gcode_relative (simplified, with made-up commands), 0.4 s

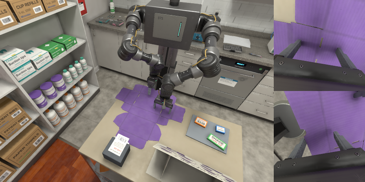R 338 -27 38, 16 -2 -99, 98 -9 16, 82. L 481 100 15, 1 0 -100, -9 -100 0, 105. Base. Camera 1163 141 895, -65 -23 -72, -34 94 1

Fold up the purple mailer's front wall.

T1 G91 G1 X19.4 Y-2.4 Z9.7 A0.5 B4.6 C-0.1 S80.0
T2 G91 G1 X0.0 Y0.0 Z0.0 A0.0 B0.0 C0.0 S105.0
